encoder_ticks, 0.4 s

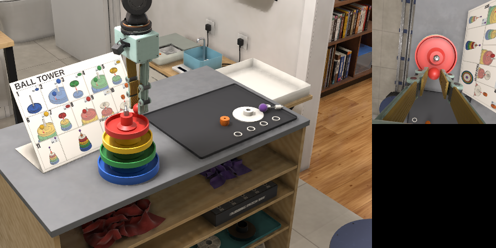R joints -17 55 61 0 63 -26, 989 287 1082, 0 0 -100, 68 -73 0, 34. Torso joints 228. Base. Camera 731 1785 1888, 6 -86 -50, -100 -8 1
1858,2676,2745,2047,2769,1749,34,228,0,0,2048

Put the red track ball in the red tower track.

1859,2691,2754,2047,2748,1748,48,228,0,0,2048
